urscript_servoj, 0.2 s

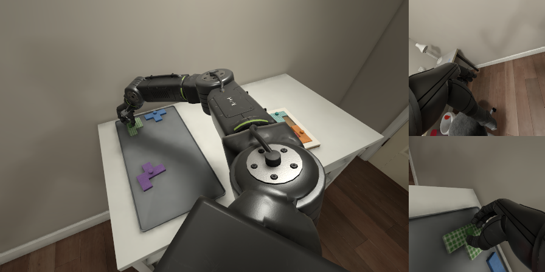R joints 73 55 -89 61 82 -37 10, 640 -432 839, 0 0 -100, 100 0 0, 23, tips 12 22 104, 20 57 105, 5 57 105, -8 34 55, -18 33 50. L joints -67 55 96 141 91 -81 16, 283 412 1055, 0 0 -100, -100 0 0, 81, tips 13 10 103, 18 -89 104, 3 -90 105, -11 -90 102, -24 -88 86. Torso joints 695. Base. Head -61 46. Camera 91 -70 1367, 34 -61 -72, -87 -49 0
servoj([1.2782, 0.9619, -1.5585, 1.0642, 1.4286, -0.6530, 0.1711]) # right
rq_move(183) # right
set_thumb([0.012, 0.022, 0.104]) # right
set_index([0.020, 0.057, 0.105]) # right
set_middle([0.005, 0.057, 0.105]) # right
set_ring([-0.008, 0.034, 0.055]) # right
set_little([-0.018, 0.033, 0.050]) # right
servoj([-1.1615, 0.9586, 1.6774, 2.4613, 1.5893, -1.4061, 0.2844]) # left
rq_move(0) # left
set_thumb([0.013, 0.010, 0.103]) # left
set_index([0.018, -0.089, 0.104]) # left
set_middle([0.003, -0.090, 0.105]) # left
set_ring([-0.011, -0.090, 0.102]) # left
set_little([-0.024, -0.088, 0.086]) # left
set_torso([0.695])
set_base([0.000, 0.000, 0.0000])
set_head([-1.0641, 0.8035])

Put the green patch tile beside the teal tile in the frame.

servoj([1.2621, 0.9537, -1.5568, 1.0479, 1.4336, -0.6375, 0.1615]) # right
rq_move(186) # right
set_middle([0.006, 0.057, 0.105]) # right
set_little([-0.018, 0.033, 0.049]) # right
